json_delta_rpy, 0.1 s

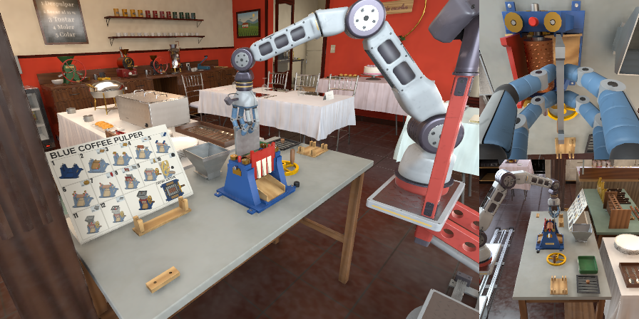R 819 345 253, 2 0 -100, 100 1 2, 2, tips 19 -8 146, 18 10 146, -18 10 146, -18 -8 146. Base. Camera 108 1061 550, 67 -64 -38, -70 -71 -3

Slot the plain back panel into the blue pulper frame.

{"arm": {"position": {"x": -0.4, "y": 0.0, "z": -2.4}, "grip": 0.00}}
